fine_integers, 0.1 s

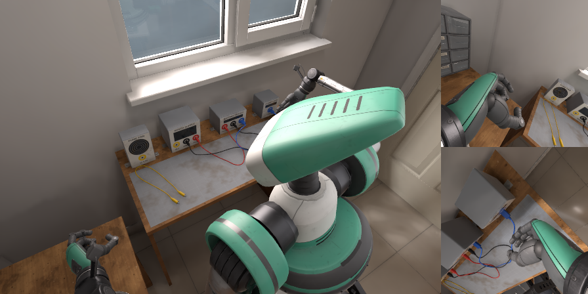R 492 -477 868, 21 89 -40, 10 -42 -90, 13, tips 15 33 124, 21 61 125, 4 61 125, -13 61 121, -28 63 109. L 389 420 983, 55 -65 -53, -78 -62 -4, 24, tips 17 -19 107, 17 -72 108, 6 -44 74, -10 -40 66, -22 -39 60. Base. Camera -48 397 1648, 51 -47 -73, -67 -75 2
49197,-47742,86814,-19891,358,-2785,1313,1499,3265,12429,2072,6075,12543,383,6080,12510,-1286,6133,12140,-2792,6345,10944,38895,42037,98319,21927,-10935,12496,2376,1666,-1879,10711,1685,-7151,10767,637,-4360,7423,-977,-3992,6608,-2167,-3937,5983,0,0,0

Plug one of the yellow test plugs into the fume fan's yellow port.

47632,-44401,88027,-20883,-985,-2376,1285,1447,3264,12435,2074,6057,12538,436,6103,12479,-1286,6152,12146,-2784,6351,10942,40075,39979,97642,21002,-12836,11869,1097,1766,-2979,10611,1785,-6651,10767,642,-4346,7481,-969,-3987,6628,-2148,-3939,5970,0,-1,-1
